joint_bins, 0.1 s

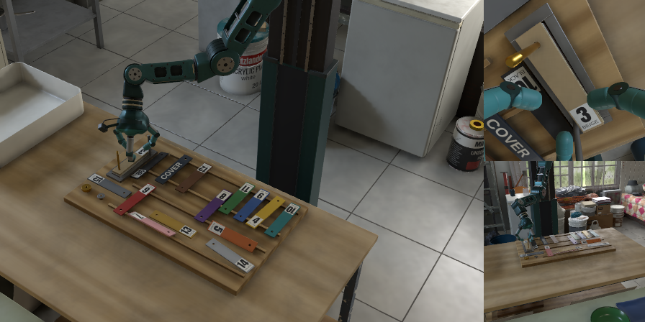R joints 48 23 67 39 -79 104, 428 -290 68, 0 0 -100, -91 -41 0, 51, tips 0 -34 138, 29 17 139, -29 17 138. Torso joints 841. Base. Camera 1652 707 1326, -69 -35 -64, -48 88 3

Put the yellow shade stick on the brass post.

128 128 139 128 118 134 88 128 128 128 128 128 128 128 128 128 128 128 128 128
